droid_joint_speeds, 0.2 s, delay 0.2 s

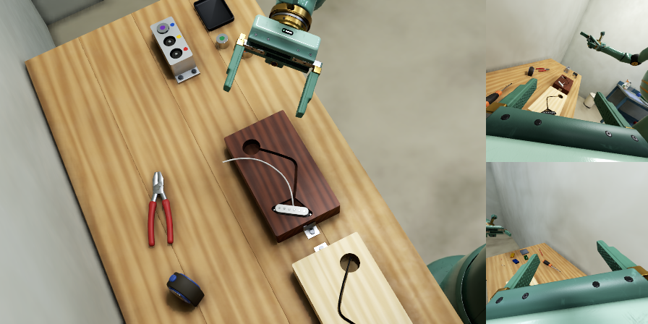R joints -5 45 5 89 -65 62 -126, 451 -350 1296, 66 75 -7, 72 -61 32, 110. L joints 6 37 -28 71 -65 78 -124, 376 190 1156, 24 -97 -7, -94 -25 24, 110. Torso joints 686. Camera 609 180 2171, -8 -45 -89, -91 40 -12

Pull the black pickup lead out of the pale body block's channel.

[-0.01, 0.04, -0.02, 0.03, 0.05, -0.04, 0.02, 0.00, 0.01, 0.05, -0.05, 0.06, 0.07, -0.06, 0.03, 0.00, -0.056]
